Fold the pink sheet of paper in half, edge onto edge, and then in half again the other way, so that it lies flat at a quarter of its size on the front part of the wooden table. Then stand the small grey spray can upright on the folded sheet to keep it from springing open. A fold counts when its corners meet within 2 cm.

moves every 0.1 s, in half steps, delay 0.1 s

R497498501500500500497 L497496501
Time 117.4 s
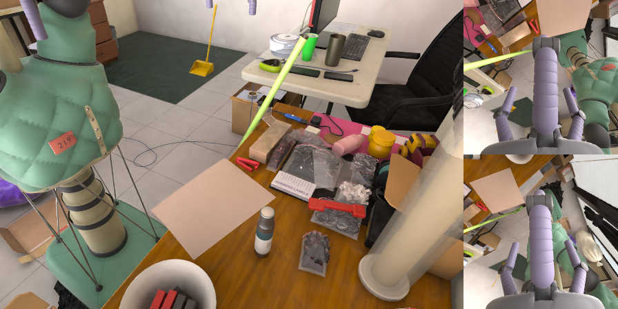C540 R437528327500600500449500414102e352451346 L505535408500600500449500414102e437457461

R500500504499504497500 L497498501
R502504510499510493495 L496500498500500500497
R507510523498522484500 L496506494500502500500
R512520536501534472500 L495512491501504498496
R518528548510546463500 L493518486
R521532555520552454496 L493524482501506498500
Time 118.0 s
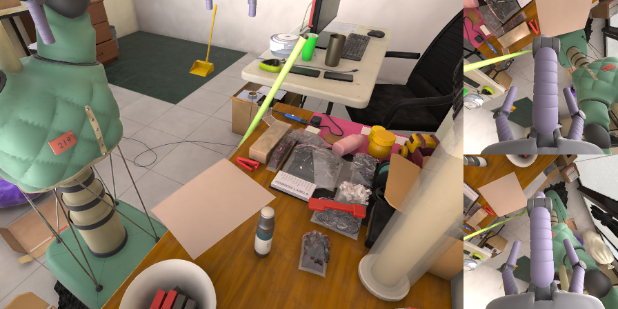C540 R438530329506600499441503419097e350450347 L505536407500600500449500414102e437458461

R523532556532554448500 L492532474501506498500
R524534554539554447500 L492540468503508499496
R523534552541556446497 L491546465503510497500
R522536549538560449495 L492550464503510497500
R521538546536564453500 L491552461503510497500
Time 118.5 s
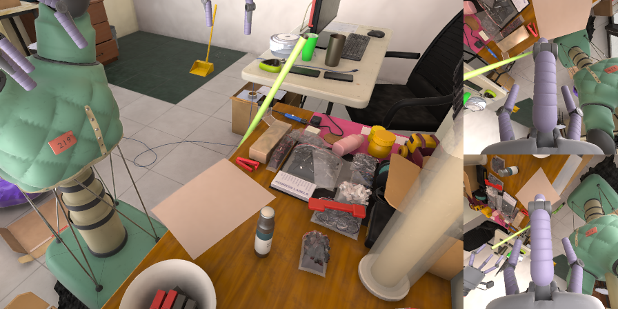C540 R443537340539592510424538448090e338450349 L504542402501600501445502417094e439459457

R518538543533568455497 L491552461502510496496
R517538540532566457500 L490550463502510496500
R515536535531562459500 L491548465502510496500
R512534532533558460500e516508498 L491546465502510496500
R511534529536558459500 L492546464502510496500
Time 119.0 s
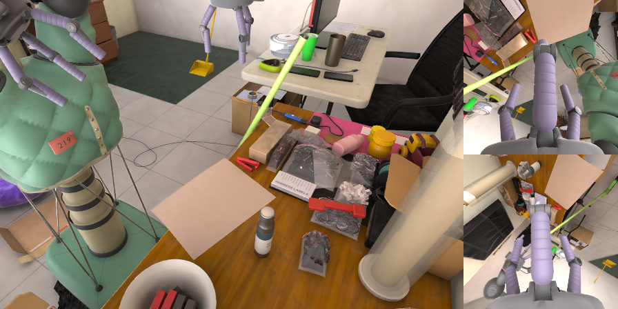C540 R447545348568573505427568493085e333451351 L502553395503600503439504421090e442462451

R511534529540556454495 L491550461503512497496
R510536526542556451500e557528495 L491552461503512497500
R508536521542556451500 L491552461503512499500
R506536516540560450500 L491552461501510498500
R504536511538562453495 L488552462502510496496
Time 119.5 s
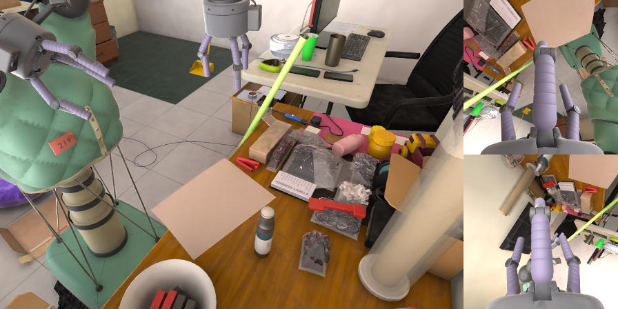C540 R450553353586551491455581537080e341455350 L501563387505600505433507426086e446466445

R502536505535566454500 L490552463502510496500
R499536502534564454500 L489550465502510496500
R496536498532562448500 L492542468502510496500
R495536498532554447496 L492536473501508498500
R495534498532544442500 L493530477501506498500
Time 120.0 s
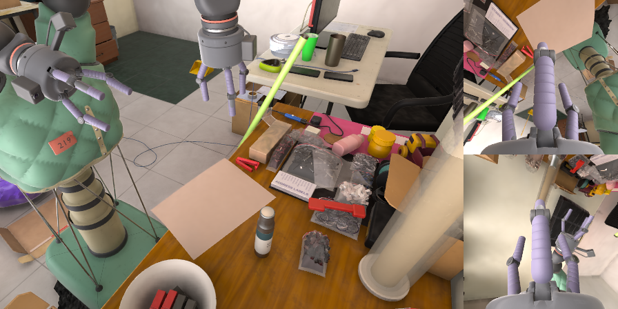C540 R451560354589531467498576565075e365465354 L500573381507600506429509430082e448471437

R495530498530532443500 L495522482501506498500
R494524499523520453500 L495516487
R496514500515510465500 L497508492
R497506501
hold
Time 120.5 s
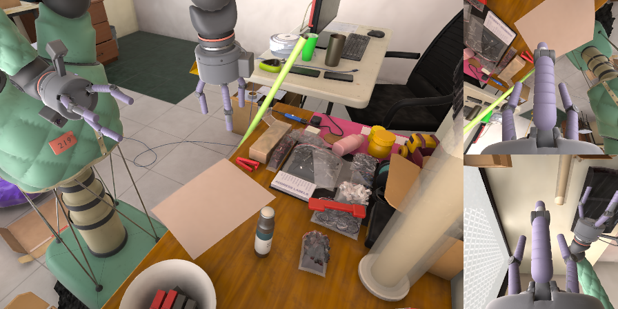C540 R450567353585508448540553575071e382480360 L499579376508599507426511433082e450474434

hold
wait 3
R497496501
R496494500 L496494500
hold
hold
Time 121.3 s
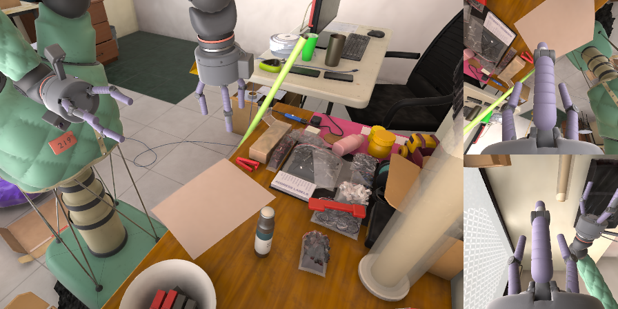C540 R450568353585505448543550575071e383482360 L499579376508599507426510433082e450474434

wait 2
R499498502 L499498502
R497504501e502508501 L499504502e503510497
R497514501e502518501 L497514501e503520497
R497526501e502530501 L497526501e503532497
R497540501e500544500 L497538501e503546497
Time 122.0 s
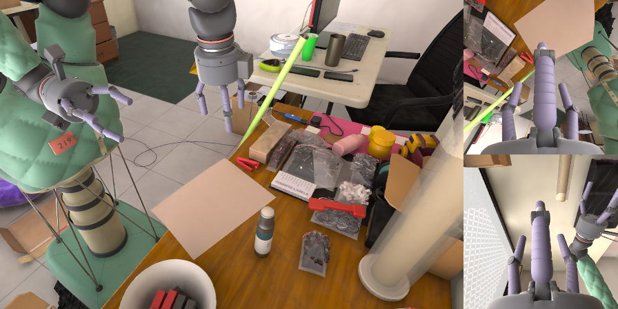C540 R450568353585505448543550575071e383483360 L499579376508599507426510433082e450474434

R499550502e500554500 L497550501e502558496
R497562501e507566499 L497562501e505564493
R497564501e510566498 L497564501e505564493
R497558501e510562498 L499558502e507558494
R499550502e504554500 L499550502e503556497
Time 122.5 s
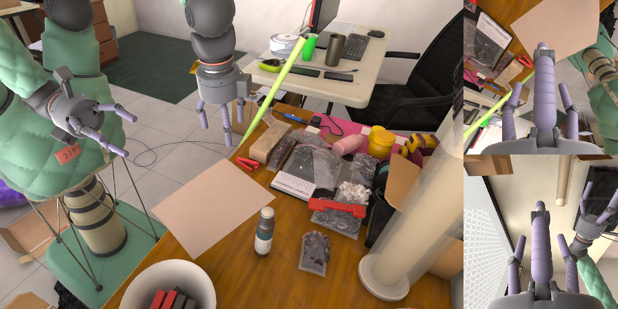C540 R450577353585505448543550575071e384493360 L499588376508599507426510433082e450484433

R499548502e503552499 L497548501e503556497
R497554501e503558499 L497554501e503562497
R497560501e501564498 L497558501e504564495
R498558499e501562498 L498556499e504562495
R497556501e501560498 L498556499e503562497
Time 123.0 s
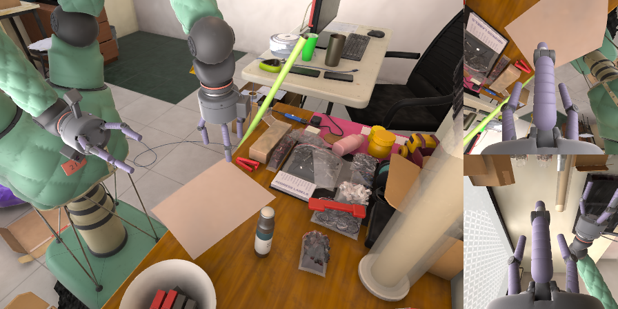C540 R450590354585505448543550575071e384504360 L499601376508599507426510433082e450495433

R497556501e501560498 L497556501e502564496
R497552501e500556500 L497552501e502560496
R499548502e501552498 L499548502e503556497
R499550502e503554499 L497550501e503556497
R497554501e503556499 L497554501e503560497
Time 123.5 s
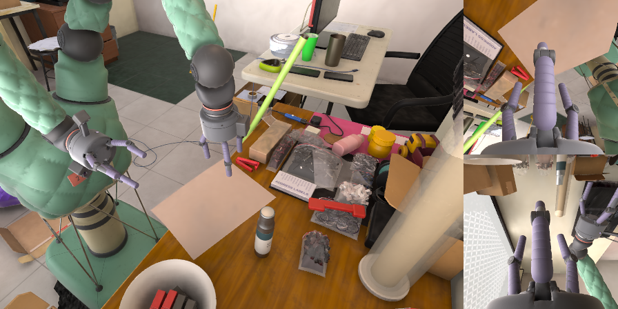C540 R450601353585505448543550575071e384515360 L499612376508599507426510433082e450506433

R497558501e501562498 L497558501e504564495
R497556501e501560498 L500554500e502564496
R498550499e500554500 L497550501e502558496
R500546500e501550498 L499546502e503554497
R498548499e501552498 L497548501e503554497
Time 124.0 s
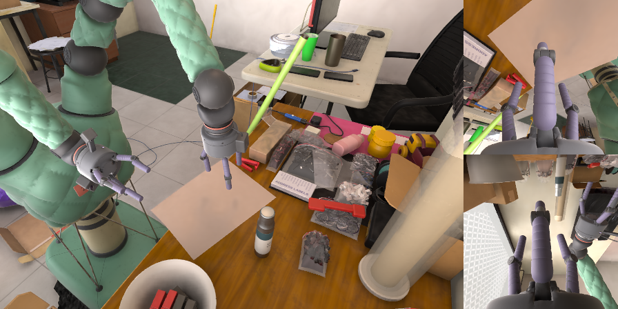C540 R450612354585505448543550575071e384526360 L499623376508599507426511433082e450517433

R497552501e500556500 L497552501e503560497
R497554501e498556499 L498552499e501562498
R499548502e493552501 L498546499e498560499
R499536502e493542501 L500536500e498552499
R499524502e496530500 L499524502e501536498
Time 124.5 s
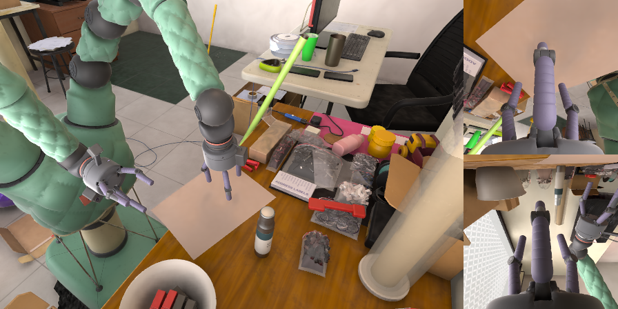C540 R450622353585505448543550575071e384537360 L499634376508599507426510433082e450528433

hold
hold
R498500499
hold
hold
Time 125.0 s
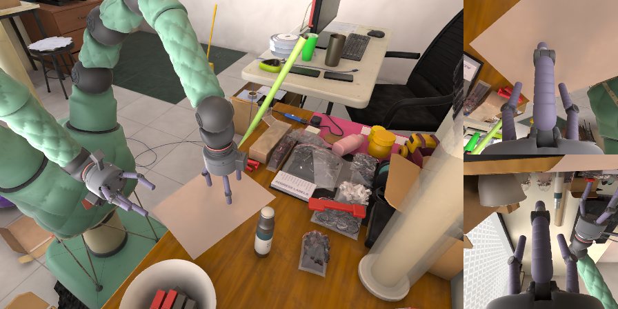C540 R450626354585505448543550575071e383540360 L499637376508599507426510433082e450532434

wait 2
L498502499
L498506499
L498510499
L497512501
L497514501
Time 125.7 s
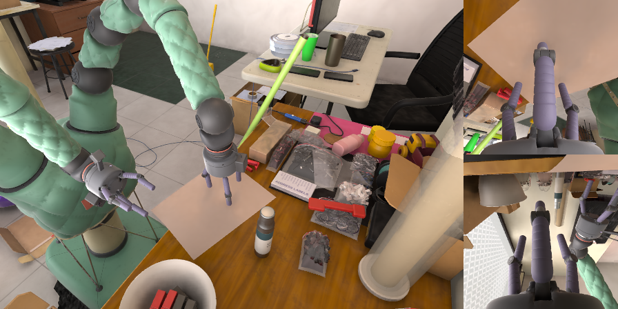C540 R450626353585505448543550575071e383540360 L499638376508599507426510433082e450532433

L497514501
L499514502
L499512502
L500512500
L498512499
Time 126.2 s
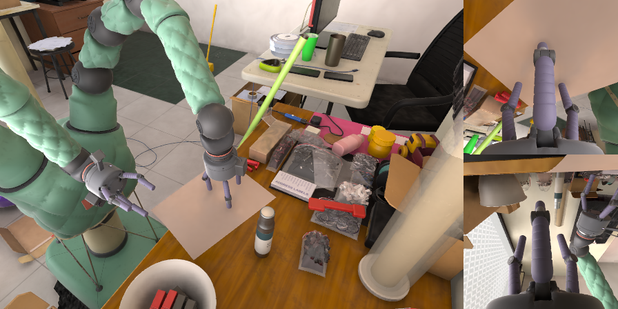C540 R450626353585505448543550575071e383540360 L499641376508599507426510433082e451534433

L498514499
L497514501
L499514502
L497496501500500500497
hold
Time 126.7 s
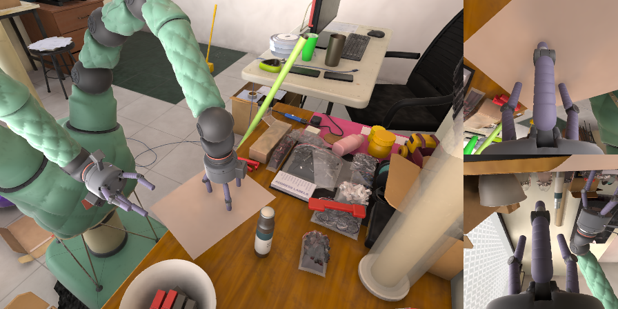C540 R450626353585505448543550575071e383540360 L499643376508599507426510433083e452535432

L497496501
hold
hold
hold
hold
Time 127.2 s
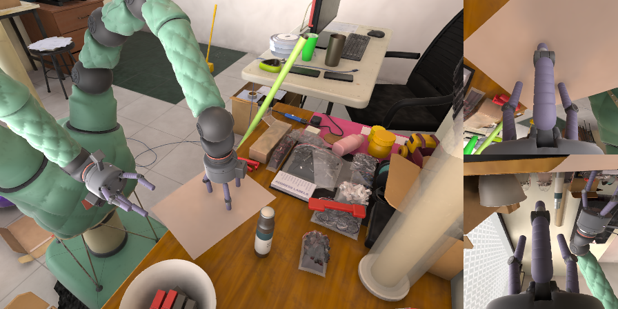C540 R450626353585505448543550575071e383540360 L499643376508599507426510433079e451535432

L499502502
L500504500
R497502501 L500504496500496500500
R499510502 L500504489500490500500
R500526500 L502504477501480498500
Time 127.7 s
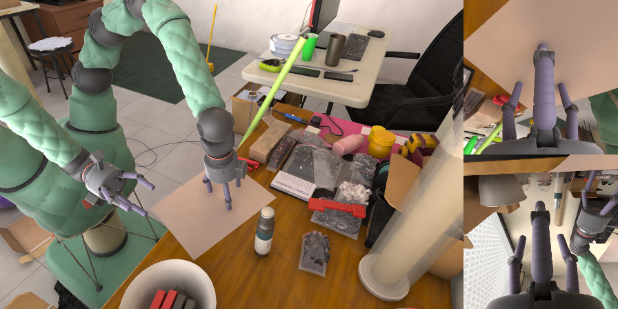C540 R450626354585505448543550575071e383540360 L499643376507599507427510433080e452535432

R500540500 L503504464501472498500
R498556499 L503504453501466498500
R497566501 L505504450500462500500
R497568501 L503504458500468500500
R497562501 L502504470500476500500
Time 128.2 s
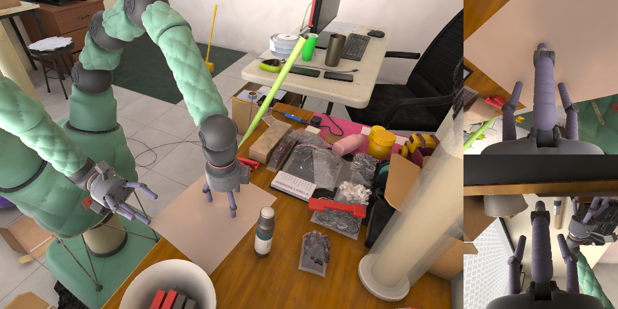C540 R450635353585505448543550575071e388548359 L500643369506599508441510420080e453538427

R497546501 L499504482501486498500
R497530501
R499516502
hold
R500500500
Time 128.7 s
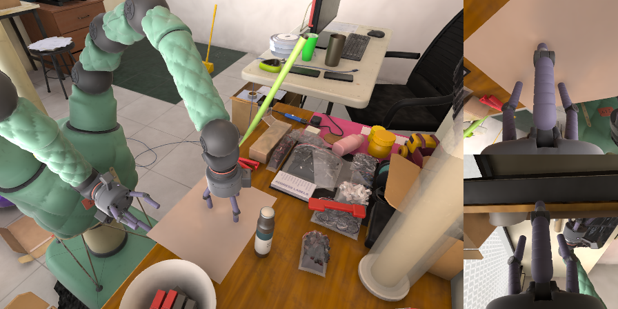C540 R450644354585505448543550575071e393558358 L500643366506599509448510416080e453540423

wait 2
R503498497500500500496
R509498495500500500486
R520498489
R529498484500500500477
R536500479
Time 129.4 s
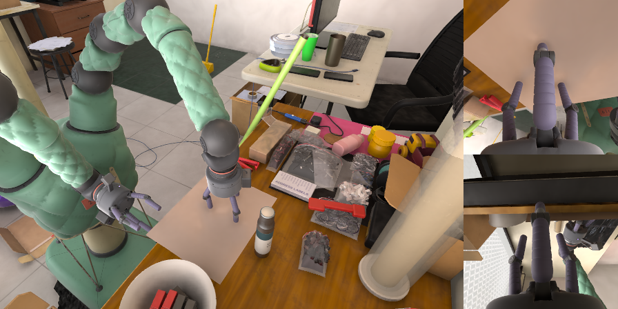C540 R451644353585505448543550575061e393558357 L500643366506599509448510415080e453540423

R538500478500502500460
R532500481500502500460
R524498486500500500460
R512498492500500500500
hold
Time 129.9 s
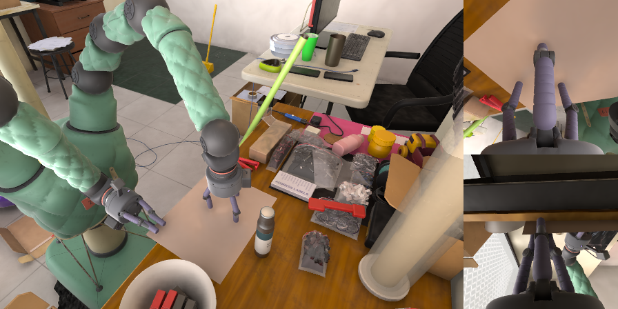C540 R458644349585505447544550575005e394559355 L500643366505599509448510415080e453540423

hold
hold
hold
hold
hold
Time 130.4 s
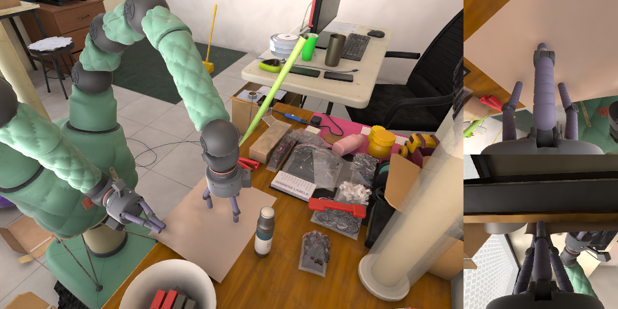C540 R459644349585505447543550575004e394559354 L500643366505599509448510415080e453540423

R499494502497500501500
R499488502492500503500
R499478502483500508500
R499470502475500513500
R502460505463500519500
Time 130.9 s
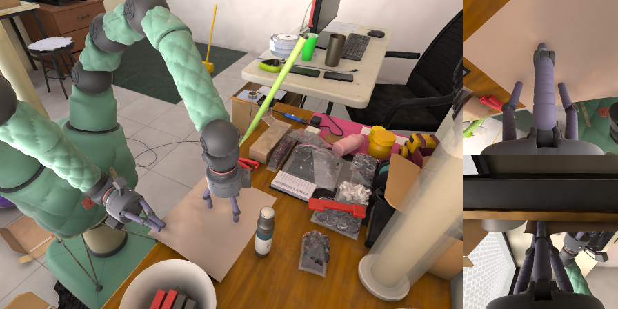C540 R459643349585505447542555572004e394558355 L500643366505599509448510415080e453540423

R504452506455498522500
R509444510446498524500 L497504501500498500500
R511440514440496526500 L500504500497498501500
R516440518437494529500 L500506500497496503500
R519442522436492531500 L502506501495496502500
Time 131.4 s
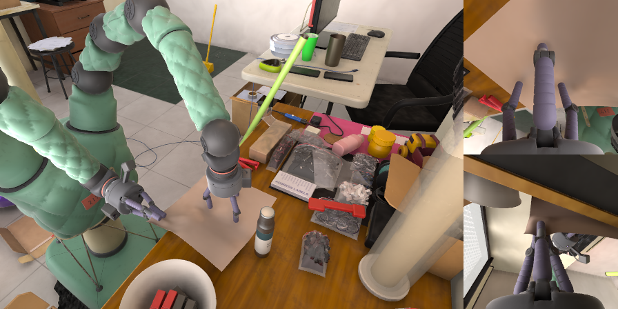C540 R460635350585501447532578554004e392552357 L500643365505600508448510415080e453540423

R524444524436490531500 L504506502495494502500
R526446529436490531500 L504506502495494502500
R527450532436488531500 L504506500495494502500
R527456534440490528500 L504506500495494502500
R519468526454492519500
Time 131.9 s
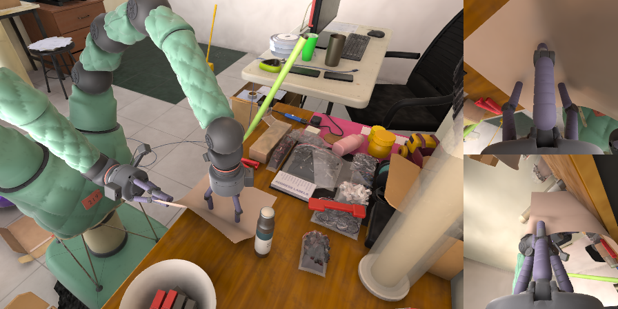C540 R464625355588498453511598516003e390545359 L501644365502600505451505413080e454540425

R511480516
hold
hold
hold
R497496501499500502500
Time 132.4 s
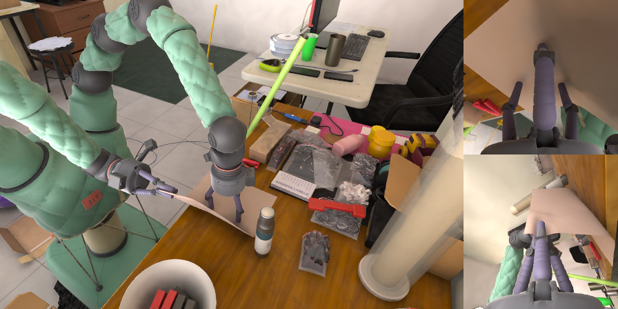C540 R467621358590496457503600497003e389542360 L501644365501600503452503412080e454541425

hold
hold
hold
R508488512482498507500
R515480526465494515500 L501504503501498498500
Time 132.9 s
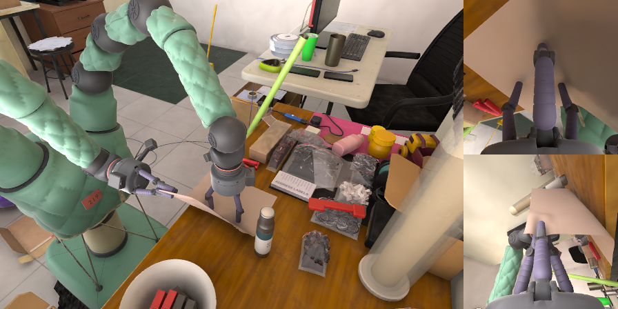C540 R467621358590497457501600497003e389542360 L501644365501600503452503412080e454541425

R522476538453492523500
R522478545449492526500 L501504503498498499486
R522482545448494527500 L501502503489500504500
R523484547447498527500 L502496505478500510472
R525488548445500530500e518486539 L505488513466500518500
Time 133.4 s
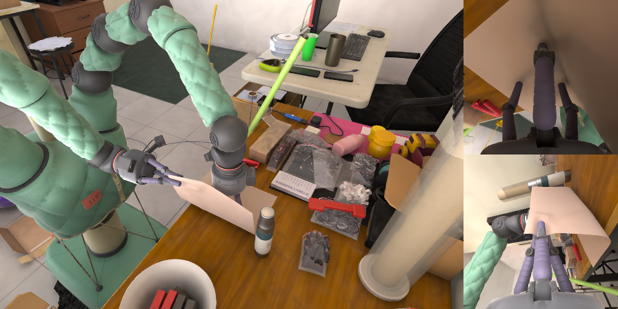C540 R471618365592498461489595470003e389539363 L501644365500600501453501412080e455541426

R527492553442500531500e523488543 L508480521455500524490
R530500555439500534500 L512480527445500530469
R532504556436500535500 L514484532437500533500
R530512557433500538500 L514486532434500536500
R527516553435500537500 L517486531434500536500
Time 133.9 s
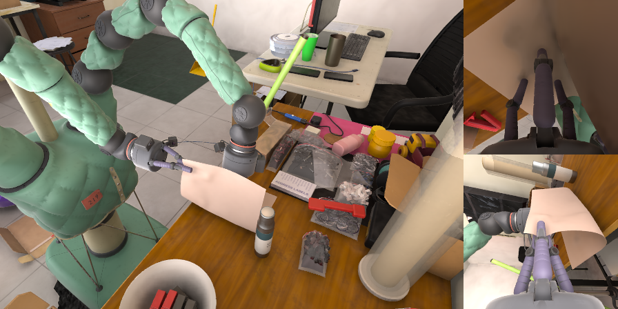C540 R477617375592503461470568433003e393537372 L504640369483594470455465417069e458539438

R517512540451500526500 L513488521449500526500
R510506522
L501492503484500506500
L497494501495500502500
hold
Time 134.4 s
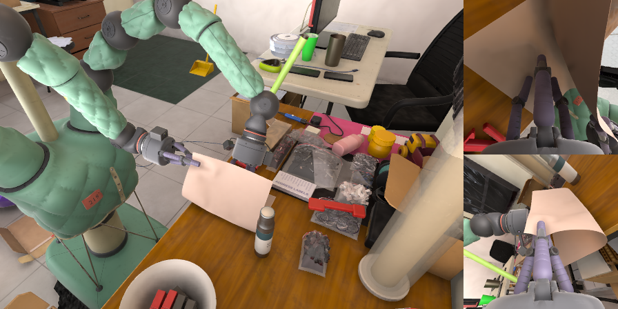C540 R480620382591505460461544419003e397538379 L506639373471579447462439430043e463543448

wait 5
R496496498
hold
hold
R504506511483502510500 L498496504486500507500
R510514522466502518500 L501492507474500515500
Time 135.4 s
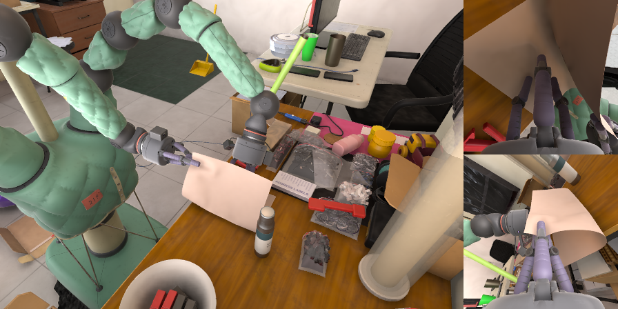C540 R480619382591505460461544419003e397538379 L506639373471579446462439431043e463543448

R515522531453502523500 L503492508471500516500
R514524532451502522500 L505492509477500512500
R511526529454502521500 L507488514492500503500
R508526526456502520500 L512478523506500496500
R507528523459502519500 L522462545526500485500
